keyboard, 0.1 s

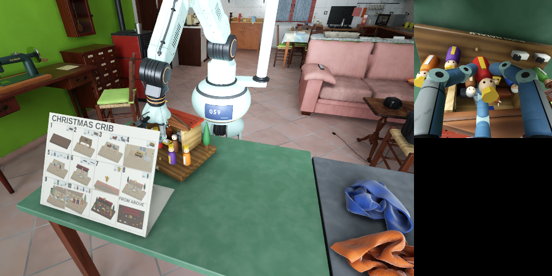R -184 422 667, -12 98 13, -58 -17 79, 22, tips 0 -17 146, 16 10 146, -18 10 146. Base. Camera 559, 0 54 84, 100 0 0

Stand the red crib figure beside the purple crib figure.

> a1 f12 w1 k1 e2 j1 x15
